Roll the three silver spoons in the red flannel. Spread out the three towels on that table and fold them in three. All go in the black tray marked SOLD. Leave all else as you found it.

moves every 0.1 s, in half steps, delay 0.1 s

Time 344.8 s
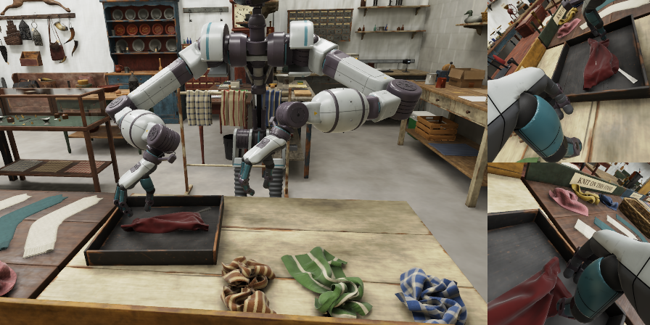C521 R409632492501600499410500457038t521529653i530587654m506587654e369575600 L510612491500600499587500549046t521475653i530409655m506409655e640553544

R504504505501518502500 L526496507502522499500
R503504505501514502500 L521498506502518499500
R502504504500508500500 L512500503
L504500500500502500500
hold
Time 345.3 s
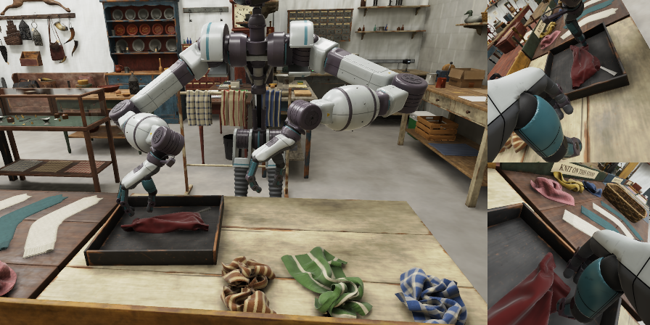C521 R410633493500600499404500472038t521529653i530587654m506587654e372579597 L516611492500600500595500532046t521475653i530409655m506409655e644549546

hold
R500504500
R500510500
R501516502501500502500
R503518501e503500496
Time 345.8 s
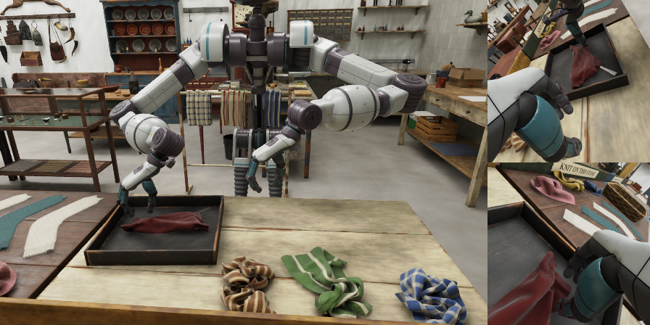C521 R410634493500600499404500472038t521529653i530587654m506587654e372579597 L516611492500600500595500532046t521475653i530409655m506409655e645549546

R503520501
R500518500499500503500
R500520500
R500516500
R501514502 L500498500
